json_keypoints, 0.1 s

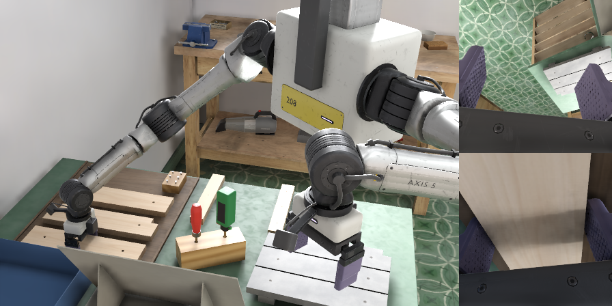R 531 -437 25, 0 0 -100, -77 -64 0, 94. L 461 410 521, 0 0 -100, 0 -100 0, 94. Base. Camera 979 855 1088, -53 -69 -50, -80 60 2
{"right": {"points": [530.5, -437.3, 144.6, 574.8, -400.8, 24.7, 486.7, -473.2, 24.4]}, "left": {"points": [461.0, 410.0, 641.2, 461.0, 353.0, 521.2, 461.0, 467.0, 521.2]}, "base": [0.0, 0.0, 0.000]}

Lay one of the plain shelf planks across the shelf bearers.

{"right": {"points": [530.5, -437.4, 144.9, 559.4, -413.7, 25.0, 502.2, -460.7, 24.8]}, "base": [-0.1, 0.0, 0.000]}
